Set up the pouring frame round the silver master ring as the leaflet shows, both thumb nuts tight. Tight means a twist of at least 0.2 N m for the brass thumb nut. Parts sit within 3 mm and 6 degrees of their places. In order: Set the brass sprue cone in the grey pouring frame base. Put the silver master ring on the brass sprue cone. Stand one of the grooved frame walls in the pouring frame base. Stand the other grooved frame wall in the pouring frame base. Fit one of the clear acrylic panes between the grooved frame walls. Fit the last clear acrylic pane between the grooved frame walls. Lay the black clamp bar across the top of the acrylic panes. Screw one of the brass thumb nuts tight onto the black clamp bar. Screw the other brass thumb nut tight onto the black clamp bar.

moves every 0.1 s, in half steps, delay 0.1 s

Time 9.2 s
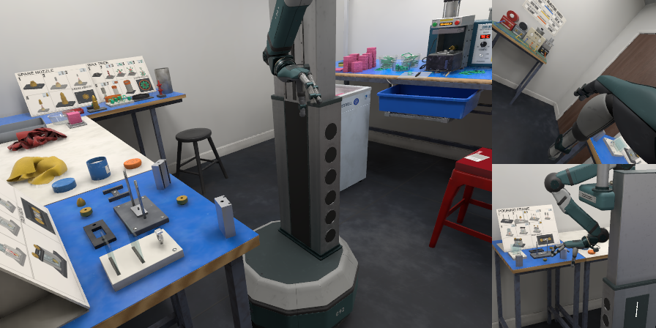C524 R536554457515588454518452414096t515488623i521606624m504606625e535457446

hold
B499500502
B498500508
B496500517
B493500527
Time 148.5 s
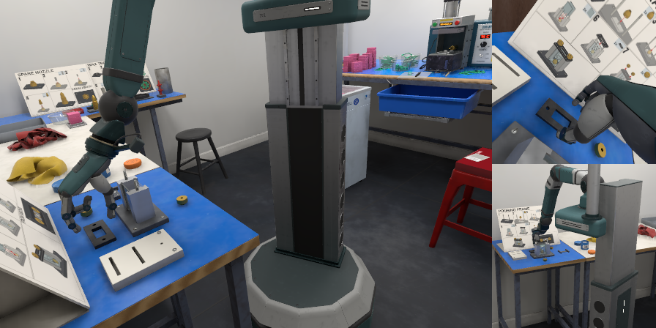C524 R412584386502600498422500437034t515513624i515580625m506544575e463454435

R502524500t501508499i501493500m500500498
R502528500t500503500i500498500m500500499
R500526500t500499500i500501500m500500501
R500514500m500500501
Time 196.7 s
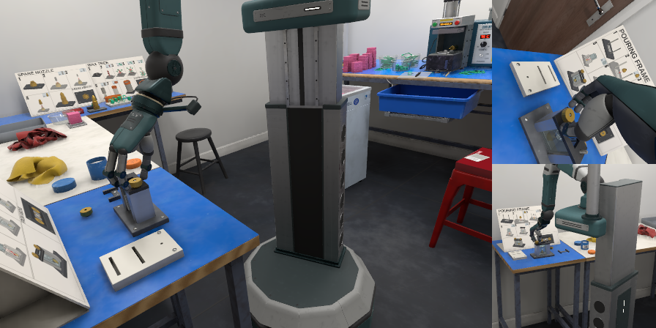C524 R435567394474596509459497409033t514523624i521571625m504570625e472430432

R506502499509470525500
hold
hold
hold
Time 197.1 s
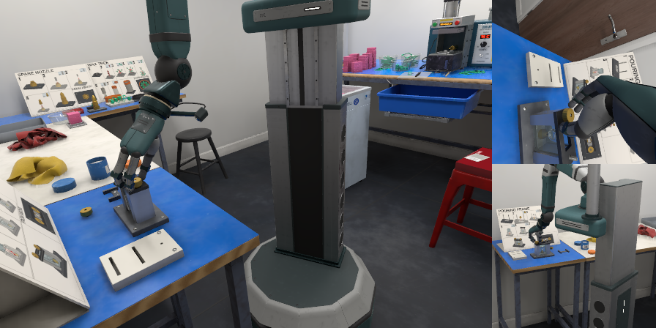C524 R435567393462592508472497404032t515524625i521570625m504570625e473431431

Rt500506500i501495500m500496501
hold
Rt500506500i500495500m500495500
Rt500501500i500495500m500494500
Ri500499500m500494500
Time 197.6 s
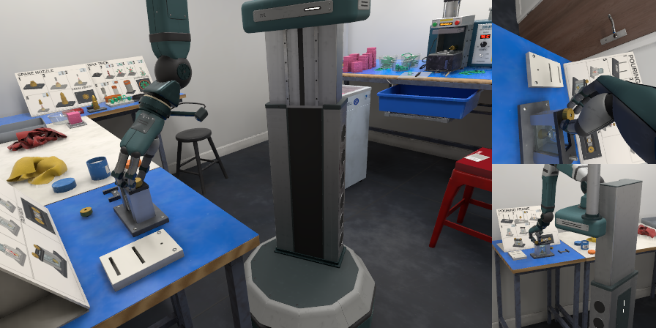C524 R435567394463592508471497404022t515528625i521566626m504566625e473431431

Rm500495500
Rt500503499i500497499m500499499
Rt501516496i499489497m501496498
Rt503529490i499481494m501492496
Rt504537484i498475490m501488495
R498500500499506494500
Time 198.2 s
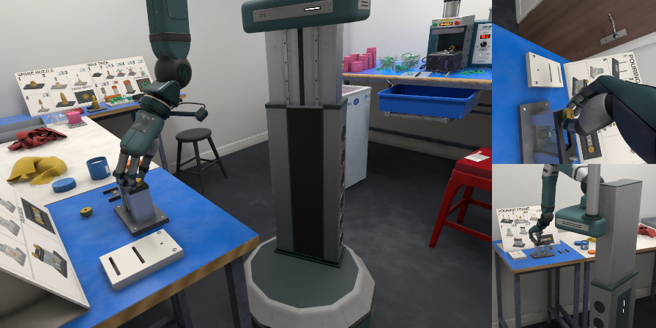C524 R435567393463592508471497404017t515530625i521563626m504562625e473431431

R496498499495518485500m501487495
R492496502491526477500i503475490
R494498501489530478500i505475490
R494498501489530478500
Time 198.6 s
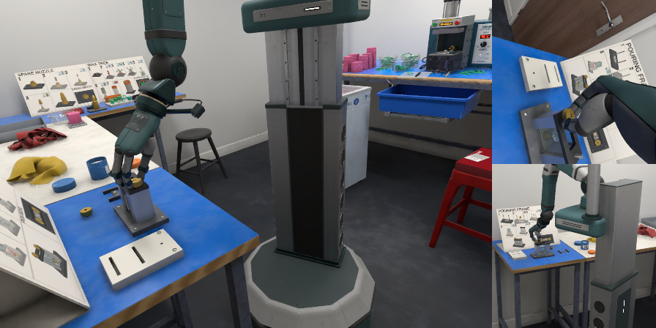C524 R435567393474596509459497409017t513530625i515563625m504561625e472430432

R495498503487530480500
R495500503487530480500t507536483i493483493m500487494
R495498503486530483500t509536483i490488494m500486493
R492498502486530483500
